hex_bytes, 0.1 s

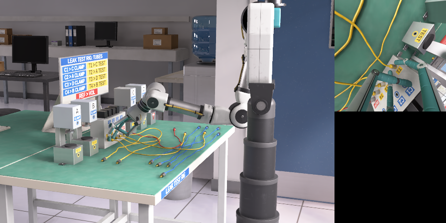R -233 523 2138, -64 74 23, -69 -68 25, 49, tips 0 53 154, 17 9 199, -17 10 199. Base. Camera 562, 0 18 98, 100 0 0

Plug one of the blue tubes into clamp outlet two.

7DE7F574C800800800B7E800800800800800800800800800800800800
